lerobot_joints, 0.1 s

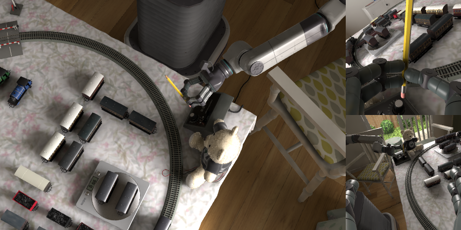R joints 52 43 16 120 121 -95 82, 530 -251 358, 12 94 -32, 95 -20 -23, 126, tips 0 -75 146, 12 74 147, -12 74 147. L joints 87 98 -84 128 -131 9 -83, 590 306 112, 85 -40 -35, -52 -72 -45, 0, tips 0 10 130, 12 -6 130, -12 -7 130. Torso joints 122. Camera 1125 484 1336, -35 -14 -92, -50 86 6
{"right_j1.pos": 52.3, "right_j2.pos": 43.2, "right_j3.pos": 15.7, "right_j4.pos": 119.5, "right_j5.pos": 121.1, "right_j6.pos": -94.9, "right_j7.pos": 82.2, "right_grip.pos": 100, "right_thumb_x.pos": 0.0, "right_thumb_y.pos": -74.9, "right_thumb_z.pos": 145.6, "right_index_x.pos": 11.5, "right_index_y.pos": 73.6, "right_index_z.pos": 146.7, "right_middle_x.pos": -11.5, "right_middle_y.pos": 73.6, "right_middle_z.pos": 146.7, "left_j1.pos": 87.2, "left_j2.pos": 98.2, "left_j3.pos": -83.7, "left_j4.pos": 128.0, "left_j5.pos": -131.0, "left_j6.pos": 9.3, "left_j7.pos": -82.6, "left_grip.pos": 0, "left_thumb_x.pos": 0.0, "left_thumb_y.pos": 10.0, "left_thumb_z.pos": 129.5, "left_index_x.pos": 11.5, "left_index_y.pos": -6.5, "left_index_z.pos": 130.4, "left_middle_x.pos": -11.5, "left_middle_y.pos": -6.5, "left_middle_z.pos": 130.4, "t1.pos": 122.1}

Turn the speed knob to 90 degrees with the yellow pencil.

{"right_j1.pos": 52.1, "right_j2.pos": 43.2, "right_j3.pos": 15.9, "right_j4.pos": 119.6, "right_j5.pos": 121.2, "right_j6.pos": -94.9, "right_j7.pos": 82.2, "right_grip.pos": 100, "right_thumb_x.pos": 0.0, "right_thumb_y.pos": -74.9, "right_thumb_z.pos": 145.6, "right_index_x.pos": 11.5, "right_index_y.pos": 73.6, "right_index_z.pos": 146.7, "right_middle_x.pos": -11.5, "right_middle_y.pos": 73.6, "right_middle_z.pos": 146.8, "left_j1.pos": 83.2, "left_j2.pos": 98.7, "left_j3.pos": -82.2, "left_j4.pos": 126.2, "left_j5.pos": -129.1, "left_j6.pos": 4.2, "left_j7.pos": -85.5, "left_grip.pos": 0, "left_thumb_x.pos": 0.0, "left_thumb_y.pos": -10.0, "left_thumb_z.pos": 112.5, "left_index_x.pos": 11.5, "left_index_y.pos": 10.5, "left_index_z.pos": 119.3, "left_middle_x.pos": -11.5, "left_middle_y.pos": 9.5, "left_middle_z.pos": 120.3, "t1.pos": 122.1}
